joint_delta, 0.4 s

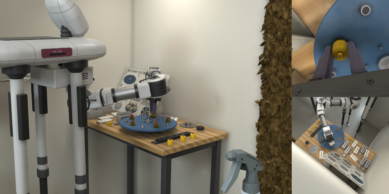R joints 51 101 -86 101 -78 91 -105, 742 8 74, -1 1 -100, -40 -92 0, 26. Torso joints 591. Base. Camera -824 -1472 595, 70 69 -20, 70 -71 1

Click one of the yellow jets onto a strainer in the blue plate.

R499492491500491493500474 B500500500
